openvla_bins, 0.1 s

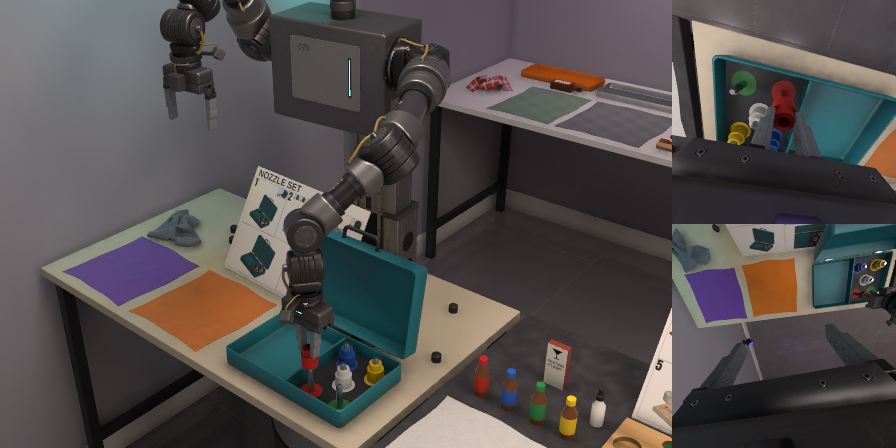R -323 -236 1897, 2 88 47, 81 26 -52, 110. L -59 271 1836, 2 88 47, -75 -30 59, 26. Base. Camera 1230, -2 -88 -47

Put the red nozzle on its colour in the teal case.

128 128 128 128 128 128 255 128 128 128 128 128 128 45 128 128 128
